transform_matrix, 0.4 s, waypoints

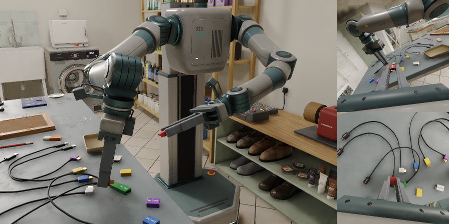R 660 -665 57, -5 -23 -97, -91 42 -5, 19. L 591 -459 113, 3 -98 -21, -95 4 -30, 21. Camera 1269 -809 418, -84 44 -31, 46 89 -1
right matrix: -0.416 -0.908 -0.049 0.660 -0.880 0.415 -0.228 -0.665 0.228 -0.052 -0.972 0.057; gripper: 0.019
left matrix: -0.303 -0.953 0.026 0.591 -0.206 0.039 -0.978 -0.459 0.930 -0.302 -0.208 0.113; gripper: 0.021

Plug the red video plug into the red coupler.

right matrix: -0.226 -0.961 0.159 0.620 -0.968 0.203 -0.149 -0.587 0.110 -0.187 -0.976 0.104; gripper: 0.000
left matrix: -0.304 -0.952 0.027 0.592 -0.206 0.038 -0.978 -0.458 0.930 -0.303 -0.208 0.113; gripper: 0.000
